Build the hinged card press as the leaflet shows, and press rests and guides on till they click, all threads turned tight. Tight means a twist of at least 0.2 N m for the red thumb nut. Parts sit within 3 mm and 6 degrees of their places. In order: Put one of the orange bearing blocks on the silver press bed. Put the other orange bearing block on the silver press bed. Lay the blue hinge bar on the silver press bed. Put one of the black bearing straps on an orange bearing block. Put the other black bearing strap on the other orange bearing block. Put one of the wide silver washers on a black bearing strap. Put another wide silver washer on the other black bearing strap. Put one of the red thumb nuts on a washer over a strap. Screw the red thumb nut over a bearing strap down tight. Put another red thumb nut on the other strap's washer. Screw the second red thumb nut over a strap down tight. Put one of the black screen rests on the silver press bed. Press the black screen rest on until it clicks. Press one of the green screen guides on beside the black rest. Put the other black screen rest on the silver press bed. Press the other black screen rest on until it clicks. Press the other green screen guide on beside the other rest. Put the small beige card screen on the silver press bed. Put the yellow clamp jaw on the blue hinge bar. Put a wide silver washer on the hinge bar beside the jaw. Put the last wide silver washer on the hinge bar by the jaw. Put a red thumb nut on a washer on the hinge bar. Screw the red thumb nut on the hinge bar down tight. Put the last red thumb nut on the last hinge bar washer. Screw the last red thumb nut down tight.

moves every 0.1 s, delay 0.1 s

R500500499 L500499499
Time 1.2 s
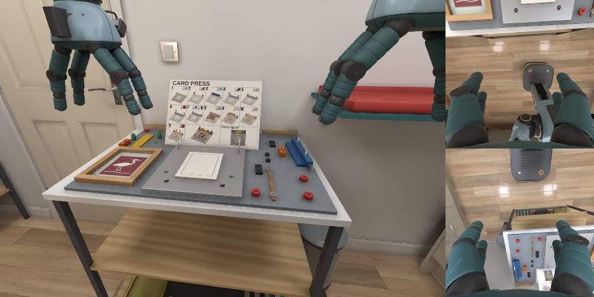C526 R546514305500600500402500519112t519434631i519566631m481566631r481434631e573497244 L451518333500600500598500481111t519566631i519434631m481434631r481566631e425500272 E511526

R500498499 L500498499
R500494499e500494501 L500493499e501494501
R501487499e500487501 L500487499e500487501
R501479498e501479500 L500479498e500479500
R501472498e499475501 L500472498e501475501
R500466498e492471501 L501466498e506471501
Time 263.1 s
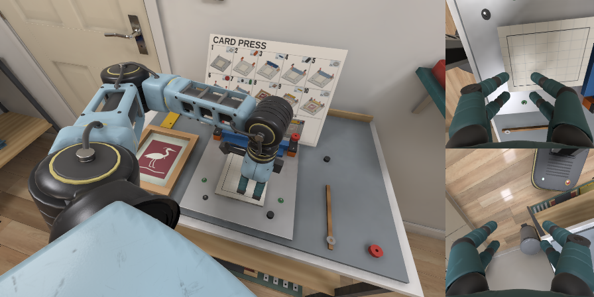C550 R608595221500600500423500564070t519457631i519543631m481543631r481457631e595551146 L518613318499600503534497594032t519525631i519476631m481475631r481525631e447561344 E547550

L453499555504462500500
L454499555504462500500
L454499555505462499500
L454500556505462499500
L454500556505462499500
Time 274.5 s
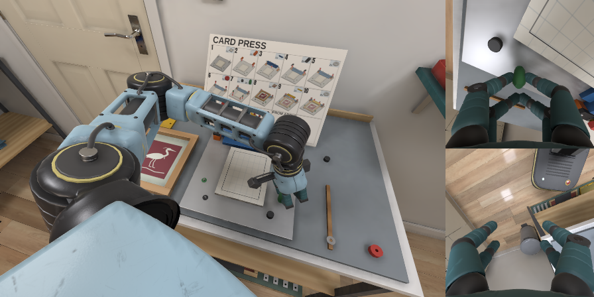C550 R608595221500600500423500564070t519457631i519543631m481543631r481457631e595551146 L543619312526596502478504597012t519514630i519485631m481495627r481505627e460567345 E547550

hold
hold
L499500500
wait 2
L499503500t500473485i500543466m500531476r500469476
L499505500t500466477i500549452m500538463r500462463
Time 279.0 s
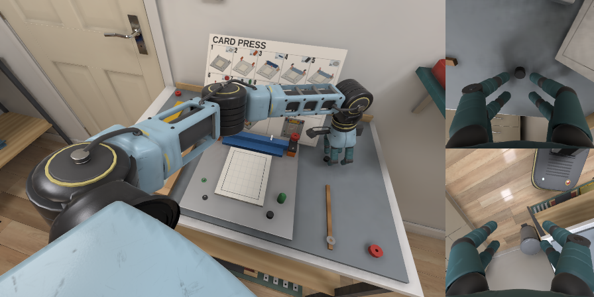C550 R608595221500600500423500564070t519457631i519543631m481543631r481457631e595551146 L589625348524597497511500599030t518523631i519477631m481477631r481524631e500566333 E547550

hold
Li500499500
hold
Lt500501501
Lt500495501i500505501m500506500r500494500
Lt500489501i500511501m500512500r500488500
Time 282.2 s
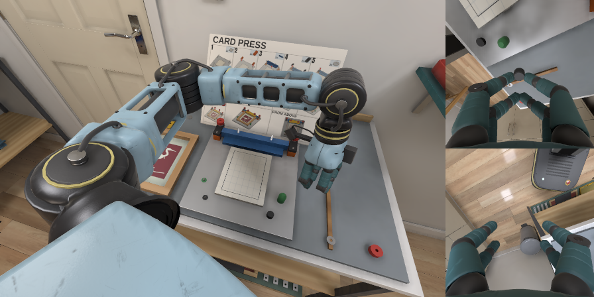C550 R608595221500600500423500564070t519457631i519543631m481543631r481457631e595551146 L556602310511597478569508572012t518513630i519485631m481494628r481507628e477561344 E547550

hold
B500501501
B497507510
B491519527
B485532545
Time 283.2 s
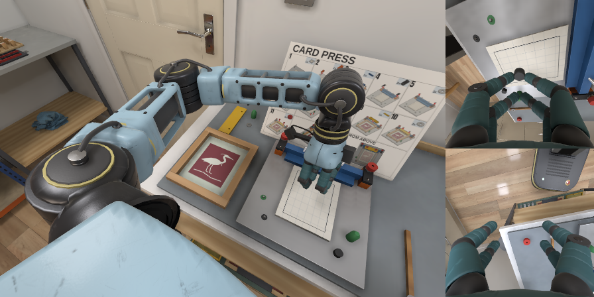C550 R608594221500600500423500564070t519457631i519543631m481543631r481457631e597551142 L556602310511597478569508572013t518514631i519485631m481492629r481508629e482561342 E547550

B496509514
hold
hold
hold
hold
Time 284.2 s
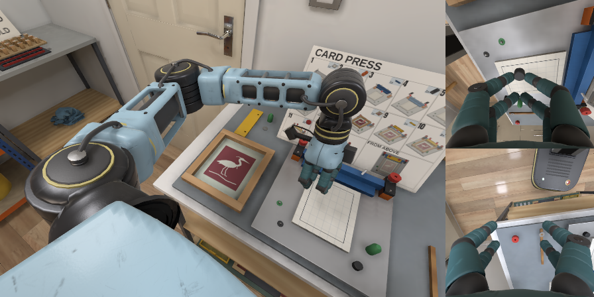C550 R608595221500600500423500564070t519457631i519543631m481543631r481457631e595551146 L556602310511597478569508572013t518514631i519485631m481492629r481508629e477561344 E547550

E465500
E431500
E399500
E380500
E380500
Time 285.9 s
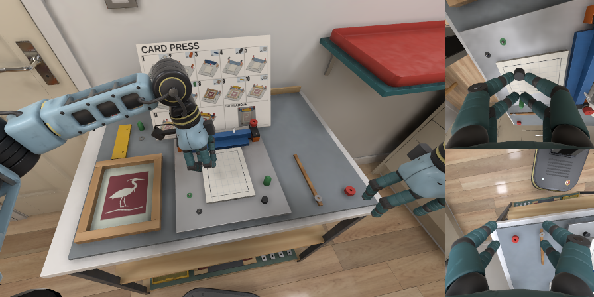C550 R588595295500600500400500497070t519457631i519543631m481543631r481457631e628551231 L490603325523597491506507600013t518514631i519485631m481492629r481508629e408561300 E505550

L500519445504519498500
L500523445504519498500t500495498i500508497m500502499r500498499
L500526455503516498500t500494498i500510497m500503499r500497499
L500525468502511499500t500493498i500511496m500504498r500496498
L500522481t500492497i500513495m500505497r500495497
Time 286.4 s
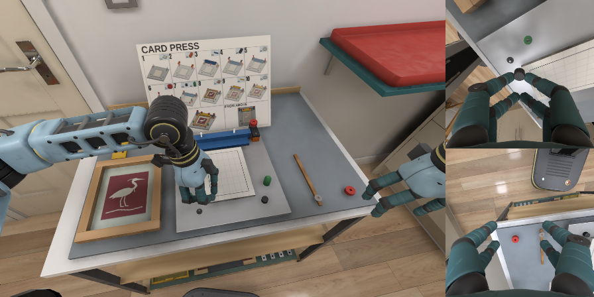C550 R588595295500600500400500497070t519457631i519543631m481543631r481457631e628551231 L490610306523597492529501596013t518514630i519485631m481493629r481508629e403565296 E505550

L500517491t500495499i500508497m500500499r500499500
L499512496500501500500t500496499i500506498m500498501r500502501
L499508498
L499505499
L499504499
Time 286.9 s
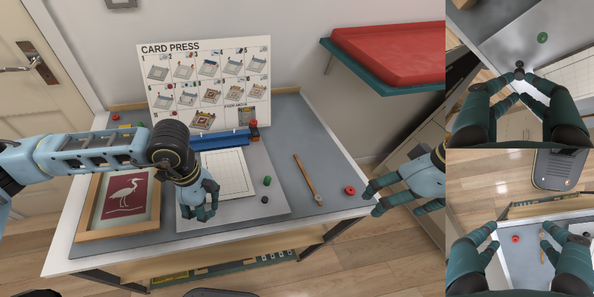C550 R588595295500600500400500497070t519457631i519543631m481543631r481457631e628551231 L490617301523597491534500594013t518514631i519485631m481492629r481508629e402568295 E505550

hold
hold
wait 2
L498501500
L497502501500500501500
L497504501
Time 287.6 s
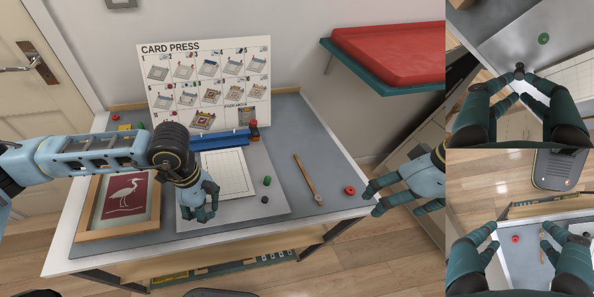C550 R588595295500600500400500497070t519457631i519543631m481543631r481457631e628551231 L490618302523597491534500594013t518514631i519485631m481492629r481508629e402569295 E505550

L498505500
L499505500
L499505499
L499506499
L499507499
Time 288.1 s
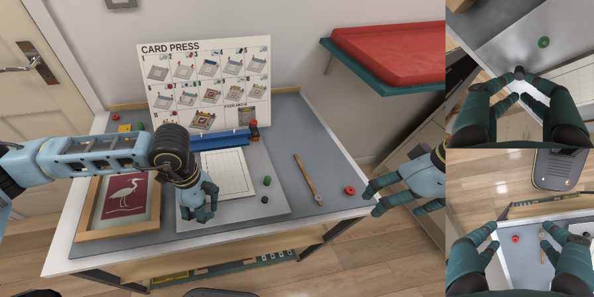C550 R588595295500600500400500497070t519457631i519543631m481543631r481457631e628551231 L490620302522597491534501594013t518514631i519485631m481492629r481508629e402569295 E505550

hold
hold
hold
L500500499t500497499i500505499
L500498499501500501500t500499500i500502500
L500495499502500504500t500501500i500499500m500499500r500501500
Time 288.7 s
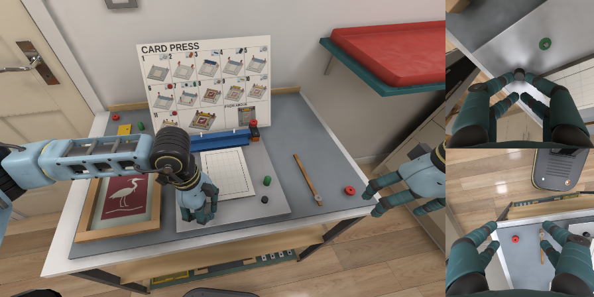C550 R588595295500600500400500497070t519457631i519543631m481543631r481457631e628551231 L489622302522597491534501594013t518514631i519484631m481492629r481508629e402570294 E505550

L500492499504500508500t500503500i500497500m500496500r500504500
L500493498506500515500t500505499i500495499m500494500r500506500
L501495498508500519500t500506500i500495499m500491501r500508501
L501497498507500517500t500504501i500498500m500492502r500508502
Lt500501500m500494501
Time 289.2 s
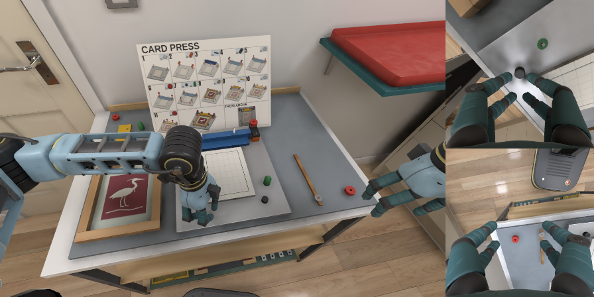C550 R588595295500600500400500497070t519457631i519543631m481543631r481457631e628551231 L489620302509600497534500594023t518519631i519480631m481486629r481514629e408568299 E505550

Lm500496501r500504501
hold
hold
hold
Lt500496500i500506500m500505500r500496500
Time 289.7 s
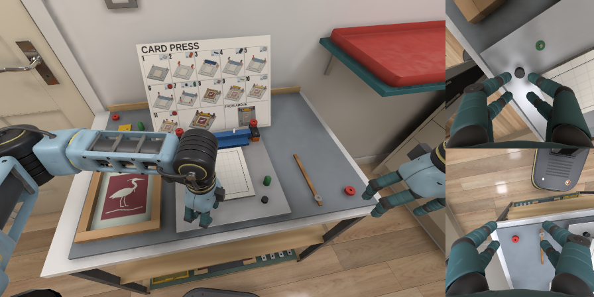C550 R588595295500600500400500497070t519457631i519543631m481543631r481457631e628551231 L489620302500600501534500594024t518520631i519479631m481480631r481520631e413567302 E505550

hold
Lt500496500r500496500
Lt500496500i500506499m500505500r500496500
Lt500496500i500506499m500505500r500496500
Lt500496500i500505500r500496500
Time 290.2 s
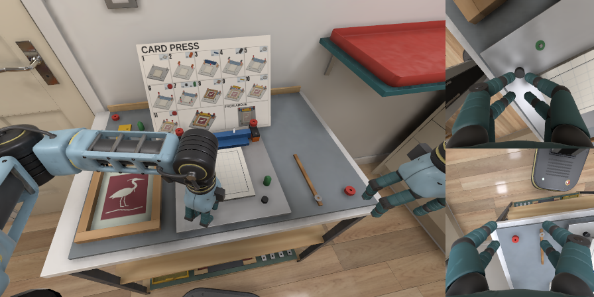C550 R588595295500600500400500497070t519457631i519543631m481543631r481457631e628551231 L489620302500600500534500594011t518514631i519487631m481486631r481515631e413567302 E505550

Lt500496500i500504500m500505500r500496500
Lt500496500i500504500m500505500r500496500
Lt500496500i500505500m500505500r500496500
Lt500496500m500505500r500496500
Lt500496500i500503500r500496500
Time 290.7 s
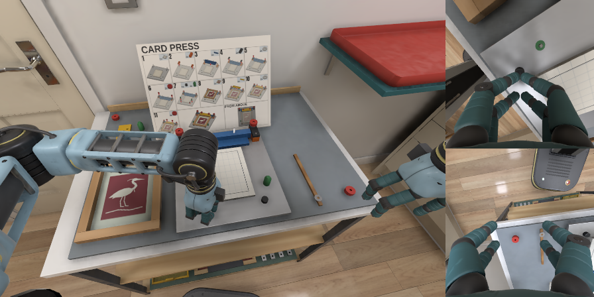C550 R588595295500600500400500497070t519457631i519543631m481543631r481457631e628551231 L489620302500600500534500594000t518508631i519493631m481493631r481509631e413567302 E505550

Lt500496500r500496500
Lt500496498i500507497m500507497r500494497
Lt500497498i500507497m500507497r500495497
Lt500497498r500495497
Lr500495498
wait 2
L499503499
L499506499
L499508499t500497499m500505498
L499510499t500495498i500509496m500509496r500491497
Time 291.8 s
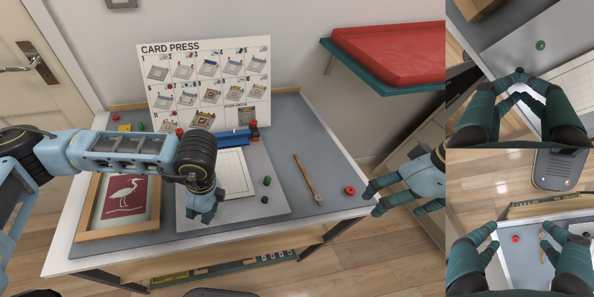C550 R588595295500600500400500497070t519457631i519543631m481543631r481457631e628551231 L489620302500600501534499594000t518507631i519495631m481495631r481508631e413568302 E505550

L499513500t500494498
L499515500
L499515500
hold
hold
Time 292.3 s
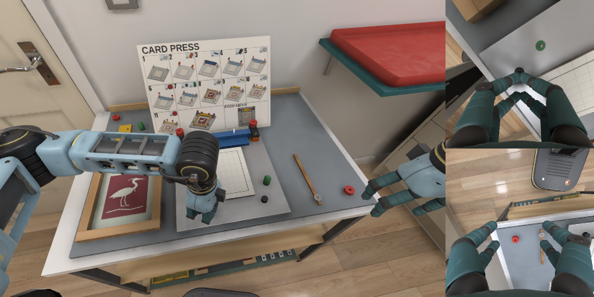C550 R588595296500600500400500497070t519457631i519543631m481543631r481457631e628551232 L489621303499600502534499594000t518507630i519494630m481495631r481507631e414568303 E505550

hold
L497498501t500497499i500507498m500506497r500494497
L493482505498498497500t500505501i500497501m500496499r500503499
L483473516500494496500t500515501i500485501m500484500r500514500
L473468527502489494500t500518501i500481501m500481500r500517500e467480486
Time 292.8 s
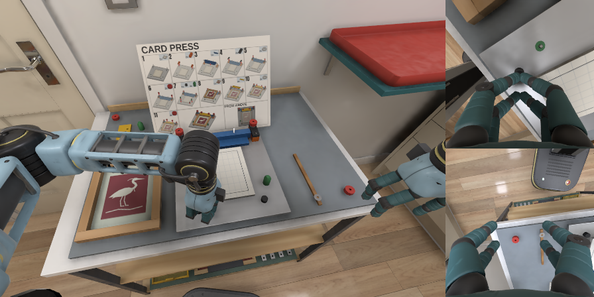C550 R587595295500600500400500497070t519457631i519543631m481543631r481457631e628551231 L488619303499600501533500594000t518509631i519493630m481493631r481509631e411566301 E505550

L463475537504485493500t500513500
L457483545504482492500r500508500
L453489551504481492500m500496500
L452492553504480492500
L452493553504480492500
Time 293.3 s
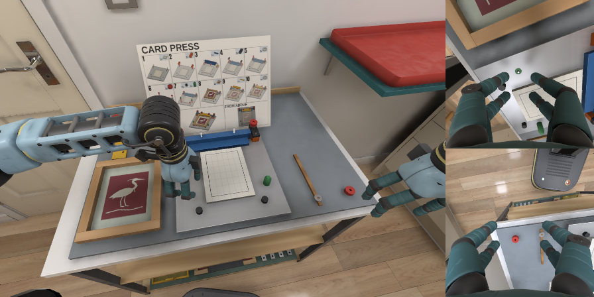C550 R588595295500600500400500497070t519457631i519543631m481543631r481457631e628551231 L476611317508600505515494599033t518525631i519475631m481476631r481524631e398562294 E505550

L452494552504480492500
L451494552503480491500
L451494552503480491500
L451494553503480490500
L452494553503480490500
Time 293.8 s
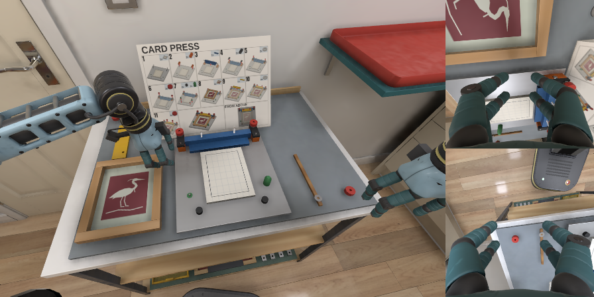C550 R588595295500600500400500497070t519457631i519543631m481543631r481457631e628551231 L456608340518598513484490598033t518525631i519475631m481475631r481525631e388560283 E505550

L452494553502481490500
L454494554501481490500
L456494555501481489500
L459494557501480489500
L464494560501480489500
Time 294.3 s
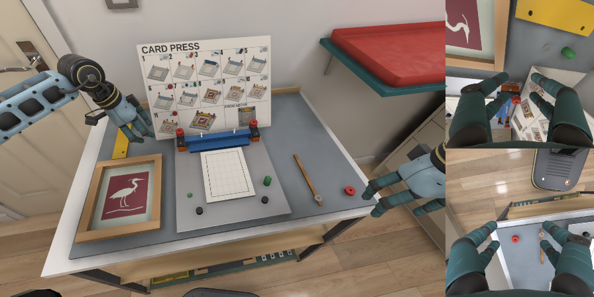C550 R588595295500600500400500497070t519457631i519543631m481543631r481457631e628551231 L439606360527594519460493592033t518525631i519475631m481475631r481525631e388560283 E505550

L470495561500481489500
L478498555500484490500
L485503546500487492500
L492507530501491495500
L497510516
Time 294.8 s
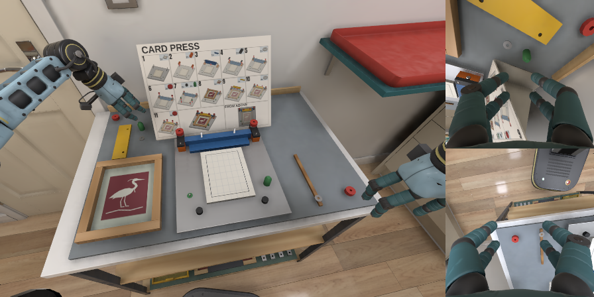C550 R588595295500600500400500497070t519457631i519543631m481543631r481457631e628551231 L428605382535590525440501580033t518525631i519475631m481475631r481525631e397561293 E505550

L500510506501497499500
L501509502
L501506500
L501504499500500500500
hold
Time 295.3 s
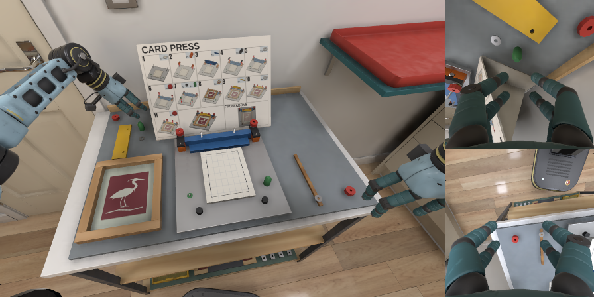C550 R588595295500600500400500497070t519457631i519543631m481543631r481457631e628551231 L427608387536589528436502577033t518525631i519475631m481475631r481525631e401562295 E505550

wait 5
L501499499
hold
hold
hold
L503506497501500501500
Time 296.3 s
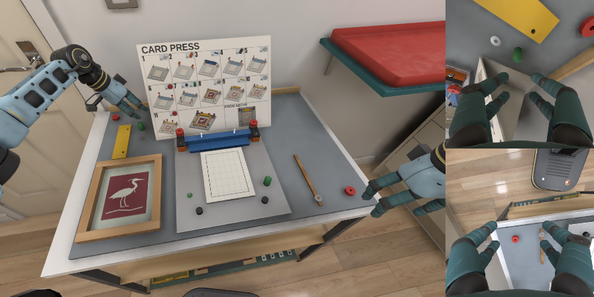C550 R588595295500600500400500497070t519457631i519543631m481543631r481457631e628551231 L427609387536589528436502577033t518525631i519475631m481475631r481525631e401562295 E505550

L505513495502500502500
L504520495
L502524496
L501525498
L501526498
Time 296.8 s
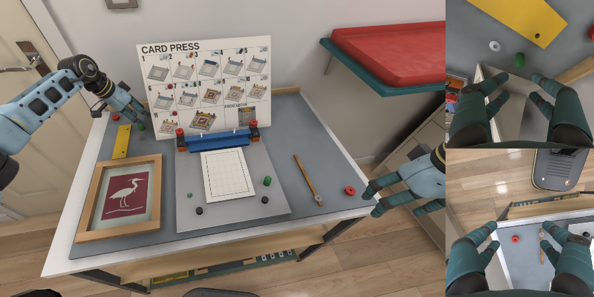C550 R588595295500600500400500497070t519457631i519543631m481543631r481457631e628551231 L428615386535589529436500577033t518525631i519475631m481475631r481525631e400564294 E505550

L500522499
L499517499
L499510499
hold
hold
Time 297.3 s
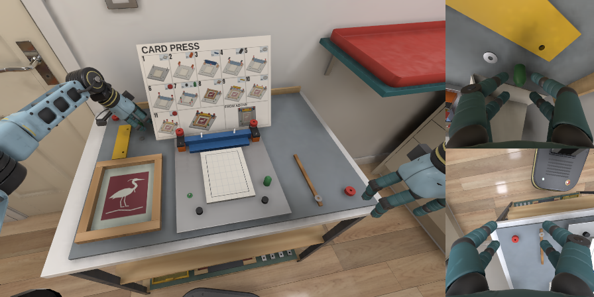C550 R588595295500600500400500497070t519457631i519543631m481543631r481457631e628551231 L428623386535589529436500577033t518525631i519475631m481475631r481525631e401567294 E505550

hold
hold
Lt500494500i500506500m500506500r500494500
Lt500488500i500512500m500512500r500488500
Lt500491500i500509500m500509500r500491500
Lt500495498i500510497m500509497r500491497
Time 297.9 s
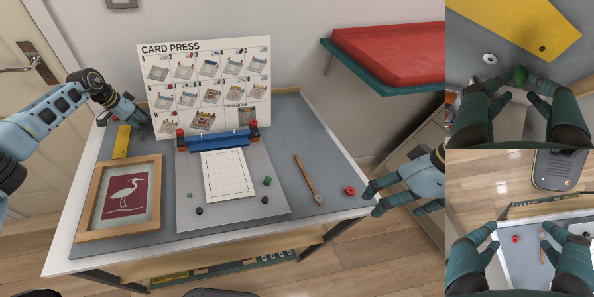C550 R588595295500600500400500497070t519457631i519543631m481543631r481457631e628551231 L428623386535589529436500577019t518517631i519482631m481482631r481518631e401568294 E505550

Lt500488495i500520491m500519492r500481492
Lt500481491i500530484m500527485r500473485
Lt500480491i500529484m500524487r500476487
L500495499t500480491i500530484
L500489499
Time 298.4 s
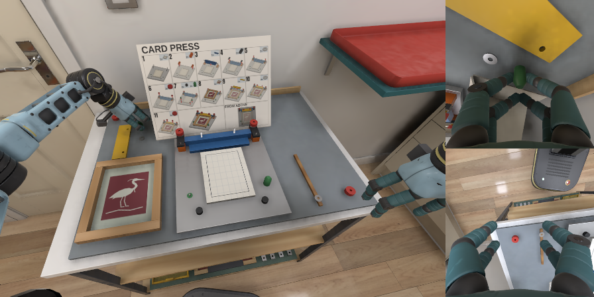C550 R588595295500600500400500497070t519457631i519543631m481543631r481457631e628551231 L428623386535589529436500577013t518515630i519485630m481495627r481505627e401568294 E505550

L501477497500501500500
L502467493500502500500
L504459482500506501500
L508458468499510502500e477482483
L514468453499516503500
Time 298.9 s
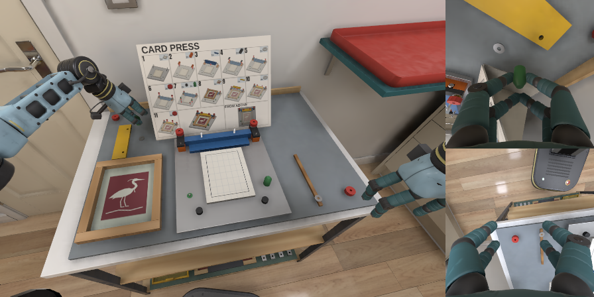C550 R588595295500600500400500497070t519457631i519543631m481543631r481457631e628551231 L429613383535589528438499579013t518514630i519485630m481495627r481505627e398565292 E505550

L521481443498520503500
L529492439498523503500
L536498439497524502500
L541500441497525502500
L545500442498525501500
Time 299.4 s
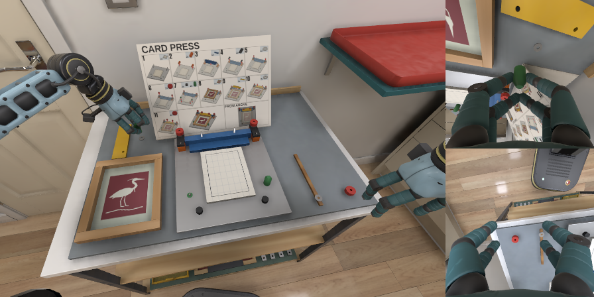C550 R588595295500600500400500497070t519457631i519543631m481543631r481457631e628551231 L439606362537591517461498592013t518514630i519485630m481495627r481505627e388560283 E505550

L546500444498525500500
L547500445498524499500
L548500445498524499500
L549500446498524498500
L549500446499524498500
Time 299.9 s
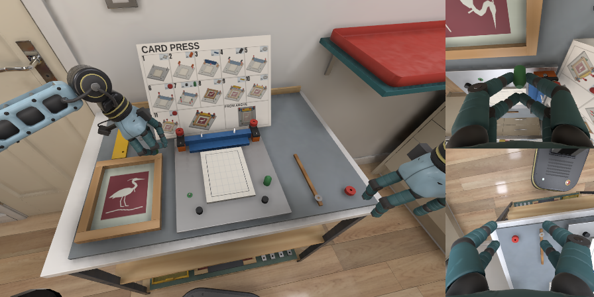C550 R588595295500600500400500497070t519457631i519543631m481543631r481457631e628551231 L457606341539592503493500600013t518514630i519485630m481495627r481505627e386561280 E505550

L549501446499524497500
L548503446499524496500
L546506448499523496500
L539512456499520496500
L530518466499515496500
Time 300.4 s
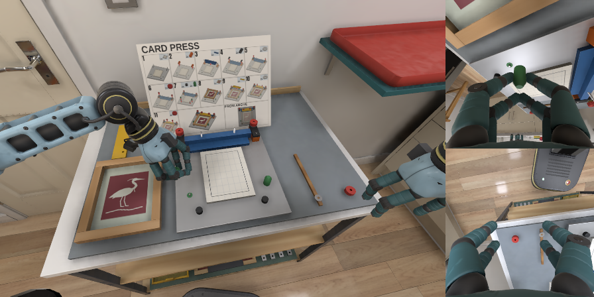C550 R588595295500600500400500497070t519457631i519543631m481543631r481457631e628551231 L476607320541590490524500597013t518514630i519485630m481495627r481505627e389563283 E505550

L518520479499509497500e506507505
L509518488
L503514495
L500509498500501500500
L500506499
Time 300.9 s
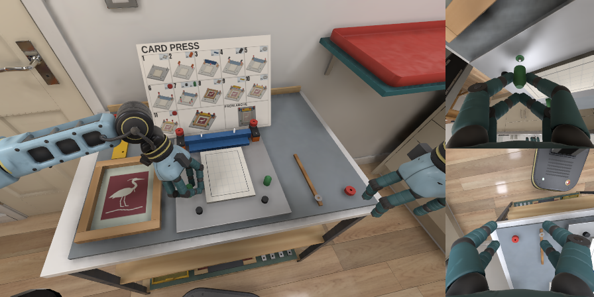C550 R588595295500600500400500497070t519457631i519543631m481543631r481457631e628551231 L482614313543589485534500594013t518514630i519485630m481495627r481505627e391566285 E505550

hold
L500502499
hold
hold
hold
hold
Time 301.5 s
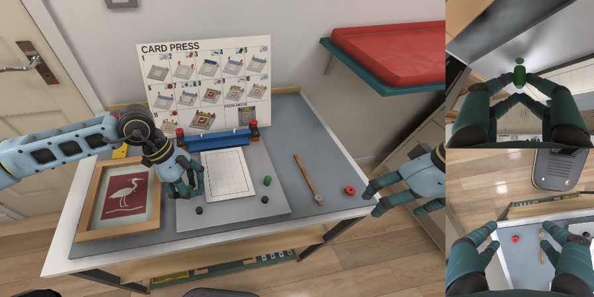C550 R588595295500600500400500497070t519457631i519543631m481543631r481457631e628551231 L482615313542589484534500594013t518514630i519485630m481495627r481505627e391567285 E505550

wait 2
L498501500
L497502500499500500500
L496504500
L497505500
L498505500
L499506499
L499506499
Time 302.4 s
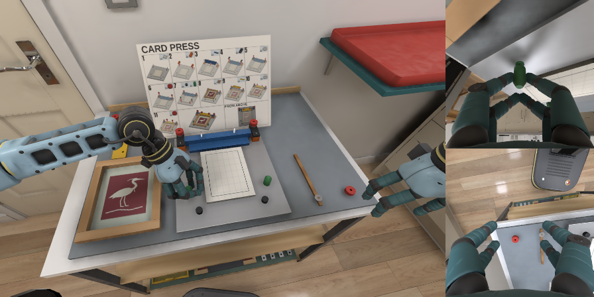C550 R588595295500600500400500497070t519457631i519543631m481543631r481457631e628551231 L481617314542589484534501594013t518514630i519485630m481495627r481505627e391567285 E505550

L499507499
hold
hold
L500501499
hold
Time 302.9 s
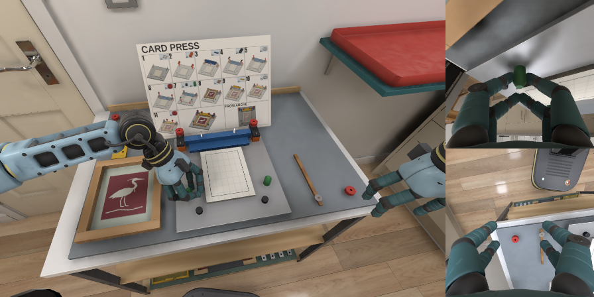C550 R588595295500600500400500497070t519457631i519543631m481543631r481457631e628551231 L481619314542589484534501594013t518514630i519485630m481495627r481505627e391568285 E505550

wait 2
L500503499t500477488i500536478m500524484r500476484
L500505499t500466478i500547459m500536467r500464467
L500508499t500464475i500549454m500539462r500462462
L500510499i500549452m500539461r500462461
L500512499499500499500
L500513499t501465475i500549453
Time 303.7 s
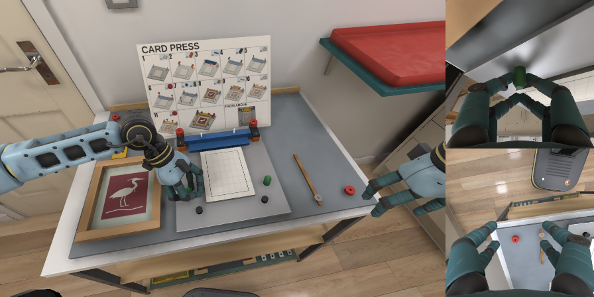C550 R588595295500600500400500497070t519457631i519543631m481543631r481457631e628551232 L481620314542589484534501594011t518513629i519486630m481496627r481504627e391568285 E505550

hold
hold
hold
hold
L498502499t500480490i500531482m500523484r500477484
L496492500500501499500t500500501i500501500m500499500r500499500
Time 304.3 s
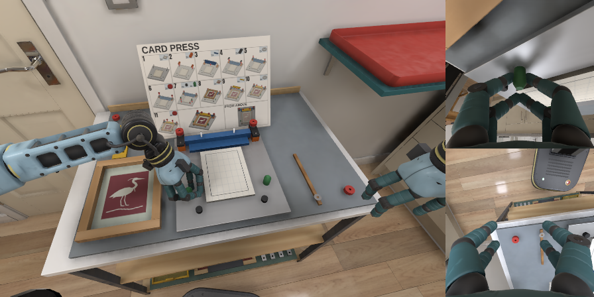C550 R588595296500600500400500497070t519457631i519543631m481543631r481457631e628551232 L481620315542589484534501594011t518514629i519486630m481496627r481505627e391569286 E505550

L490483502503507501500t500502500i500498500m500498500r500502500
L483477505509515503500t500503500i500496500m500497500r500504500
L469478508516530508500t500510500i500492499m500488501r500513501
L457485511522544513500t500509501i500491500m500485503r500515503
L449493513524555517500m500485503r500514503
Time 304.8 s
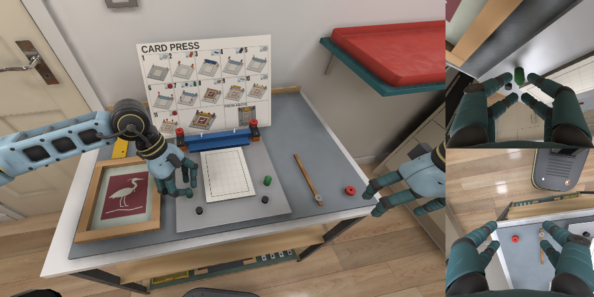C550 R588595295500600500400500497070t519457631i519543631m481543631r481457631e628551231 L475614316535593486552494585026t518521630i519479630m481487628r481513628e390566284 E505550

L445499515523559519500t500503501i500496501m500490502r500510502
L449505514518555519500m500494501
L457511512513547518500r500504501
L471514507508532513500
L484515504504518508500
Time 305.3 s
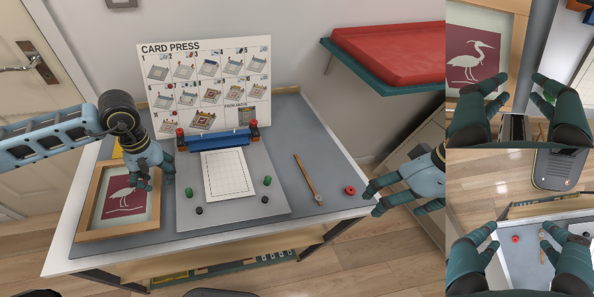C550 R588595295500600500400500497070t519457631i519543631m481543631r481457631e628551231 L454616322504600498597497524036t518526631i519473631m481475631r481526631e387562282 E505550

L493513501502508504500
L497510500
L499507499
hold
L500502499
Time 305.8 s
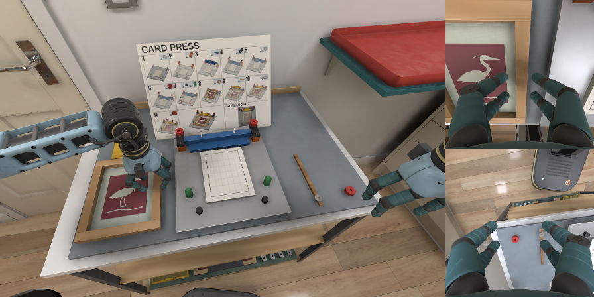C550 R588595295500600500400500497070t519457631i519543631m481543631r481457631e628551231 L452620322500600499599500517036t518526631i519473631m481474631r481526631e387563282 E505550

hold
hold
hold
L502507498
L504513497501500500500
L504516497
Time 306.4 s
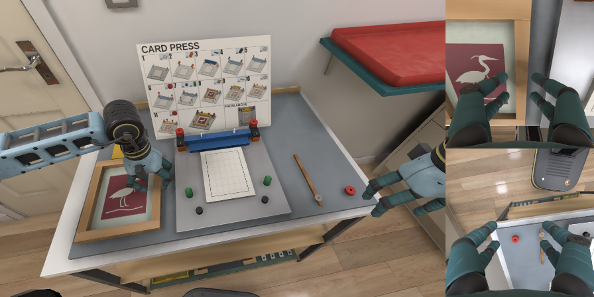C550 R588595295500600500400500497070t519457631i519543631m481543631r481457631e628551231 L453622322500600499599500517036t518526631i519473631m481474631r481526631e388564282 E505550

L502514498
L500510499
hold
hold
hold
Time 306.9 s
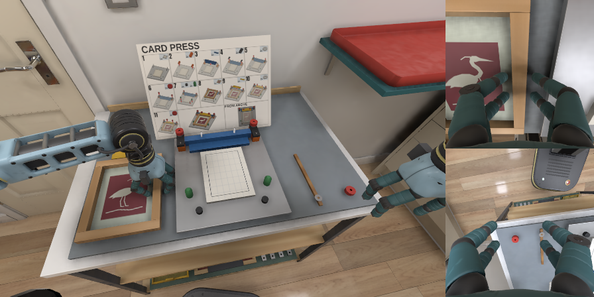C550 R588595295500600500400500497070t519457631i519543631m481543631r481457631e628551231 L454626322500600500599500517036t518526631i519473631m481474631r481526631e388565282 E505550

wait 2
Lt500495500i500506500m500505500r500494500
Lt500489500i500512500m500511500r500488500
Lt500496500i500504500m500503500r500497500
Lt500489497i500517494m500517495r500483494
Lt500476488i500536479m500536480r500464479
